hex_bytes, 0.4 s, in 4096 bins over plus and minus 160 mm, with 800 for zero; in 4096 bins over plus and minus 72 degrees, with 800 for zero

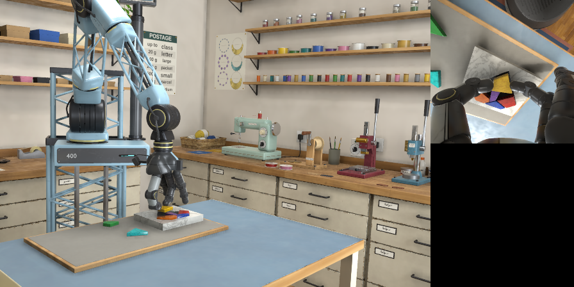R -153 345 1319, 1 100 0, 34 0 94, 30, tips 0 -29 157, 30 110 168, 0 25 160, -30 110 169. Camera 1254, 0 11 99, 100 -4 0

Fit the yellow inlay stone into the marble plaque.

7FC8068578018007F2E63800800800800800800800800800800800800
